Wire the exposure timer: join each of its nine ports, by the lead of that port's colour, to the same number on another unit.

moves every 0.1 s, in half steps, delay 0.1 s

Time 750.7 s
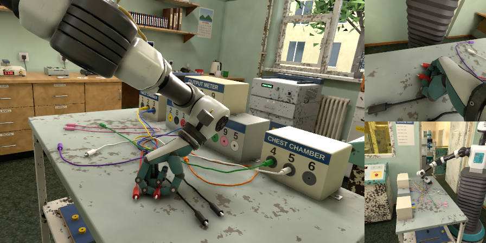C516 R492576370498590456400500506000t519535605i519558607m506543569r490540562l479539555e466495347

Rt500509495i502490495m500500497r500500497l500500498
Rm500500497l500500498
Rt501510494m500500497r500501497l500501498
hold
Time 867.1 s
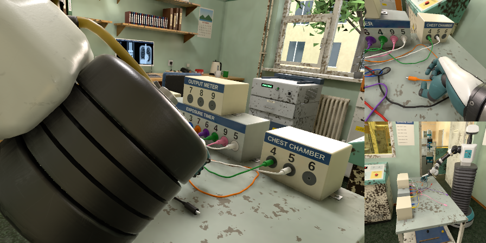C516 R507566388500590544600500500011t517529606i518565608m506543574r490540566l478539560e488514287

R498496500
hold
R497500506500494500500
R498508520498484500500
R499518532500476500500
R501526540500472500500
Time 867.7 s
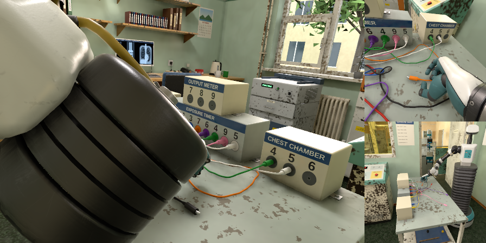C516 R507567390498590544600500505011t517529606i518565608m506543574r490540566l478539560e488515287

R499528534500476498500
R500526524500486498500
R497522512500494500500
R497516506
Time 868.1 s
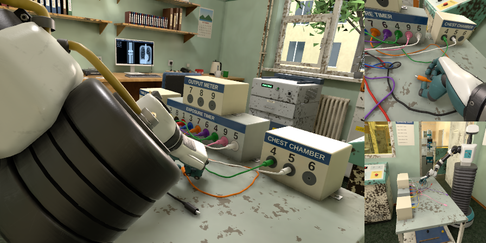C516 R507573396491590542598500520011t517529606i518565608m506543574r490540566l478539560e484519290

R498510502
hold
hold
hold
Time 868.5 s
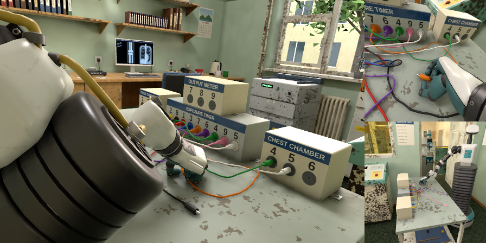C516 R507576397491590542598500521011t517529606i518565608m506543574r490540566l478539560e481521291

Rt500504500i500495500
R498498500
Ri500495500
Rt501502500i501495500
Rt501502500i501495500
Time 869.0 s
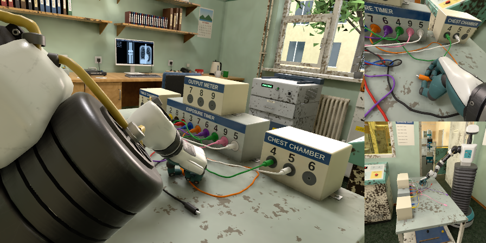C516 R507576397491590542598500521005t517532607i518560608m506543574r490540566l478539560e481521291

Rt500498500i500497500
Rt500507496i501492495m500500498r500500498l501501499
Rt502517490i504484489m500500497r500500497l501500497
Rt503524484i505479483m500500497
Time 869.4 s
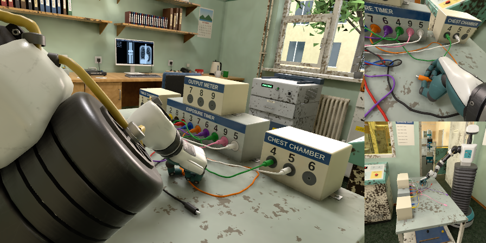C516 R507576397491590543598500521003t517532606i518557608m506543574r490540566l478539560e481521291

Rt503522486i505480485m500500497r500500497l501500497
Rt503524485i505478484m500500497r500500497l501501497
Rm500500497
Rm500500497r500500497l500500498
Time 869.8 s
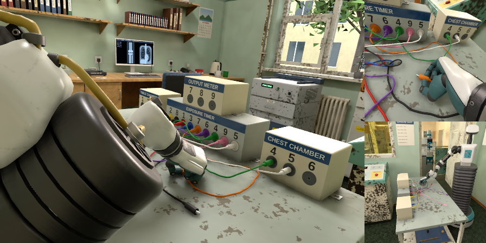C516 R507576397491590542598500521000t518535606i518557608m507543570r490540562l479539556e481521291

Ri505477482m500500497l500500498
hold
Rm500500497r500501497l500501498
hold
R498492500
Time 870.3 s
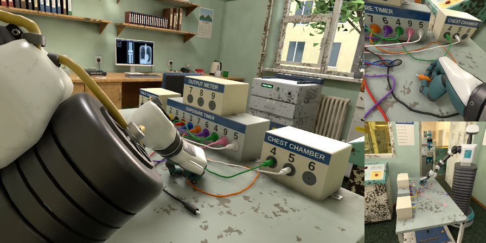C516 R507576397491590542598500521000t518535606i519557608m507544566r490540559l479540553e481521291

R498472500500502500500m500501498r500501499l500501499
R500446502500508502500
R501420510501522510500
R502410520502538518500r499501499
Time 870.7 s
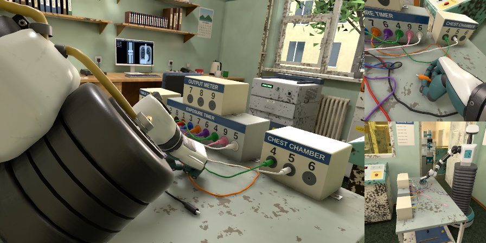C516 R507571397491590543598501519001t518535606i519557608m507544563r490542557l478541551e484519291

R502416528504552524500
R501428532504562526500
R501440532506560525500
R502450528508554523500
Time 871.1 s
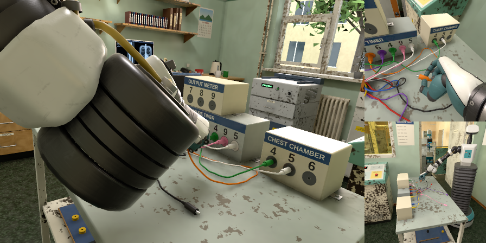C516 R508555402493587548598515487001t518535606i519557608m507545563r490542556l478541551e487515301

R502462520509542517500
R501472512507530511500
R499484506
hold
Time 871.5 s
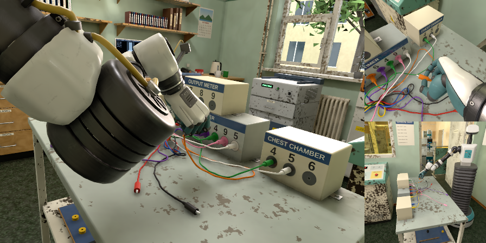C516 R509548407498584554587529459001t518535606i519557608m507545563r490542556l478541551e482516312

R498496498500500500500
hold
hold
B501501499
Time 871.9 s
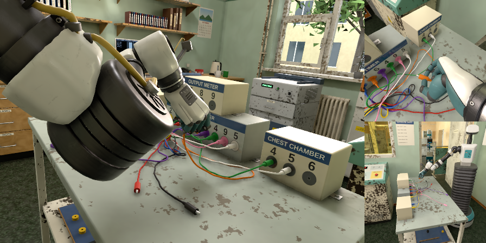C516 R509547407498584555586530458001t518535606i519557608m507545563r490542556l478541551e482516312

B506503497
B514506494
B522509492
B529512489
